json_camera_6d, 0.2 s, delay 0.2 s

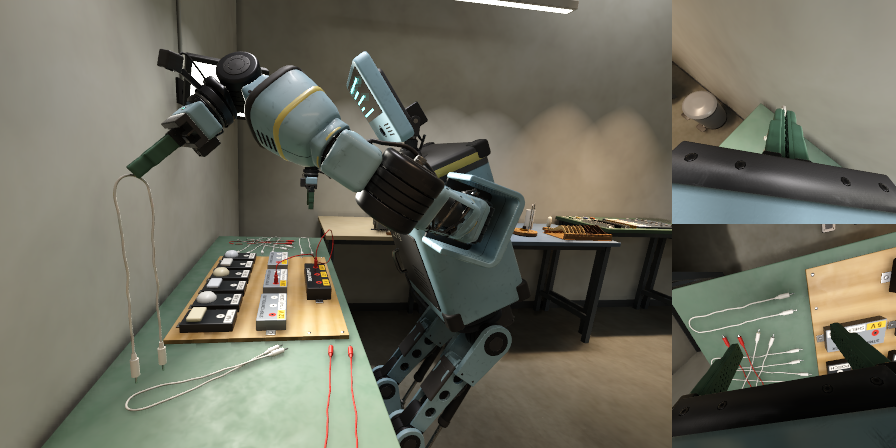R -114 -87 1444, -5 98 21, 14 21 -97, 110. L -284 -81 475, -64 71 -29, -58 -21 78, 1. Base. Camera 443, 5 -98 -21
{"right": {"position": [-0.114, -0.087, 1.444], "rotation": [0.989, 0.019, 0.150, 0.142, 0.215, -0.966], "gripper": 0.110}, "left": {"position": [-0.284, -0.081, 0.475], "rotation": [-0.495, -0.675, -0.547, -0.584, -0.208, 0.785], "gripper": 0.001}, "base": [0.000, 0.000, 0.000]}

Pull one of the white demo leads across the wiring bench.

{"right": {"position": [-0.114, -0.087, 1.444], "rotation": [0.989, 0.019, 0.150, 0.142, 0.215, -0.966], "gripper": 0.110}, "left": {"position": [-0.284, -0.081, 0.475], "rotation": [-0.495, -0.675, -0.547, -0.584, -0.208, 0.785], "gripper": 0.000}, "base": [0.000, 0.000, 0.000]}
